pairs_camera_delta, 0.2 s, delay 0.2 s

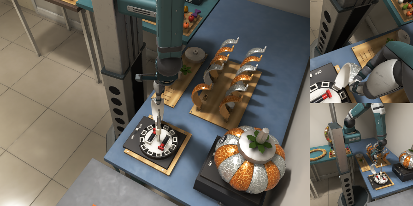R 13 -13 997, -8 81 58, 5 -58 82, 0, tips 15 37 125, 16 53 125, 6 45 63. Base. Camera 978, 0 -61 -79

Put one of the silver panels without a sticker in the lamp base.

position x=+2 y=+22 z=-6 rotation rx=+0.0 ry=-0.1 rz=+0.0 thumb thumb_x=+2 thumb_y=+12 thumb_z=-4 index index_x=+2 index_y=-9 index_z=-4 middle middle_x=+0 middle_y=+0 middle_z=+0
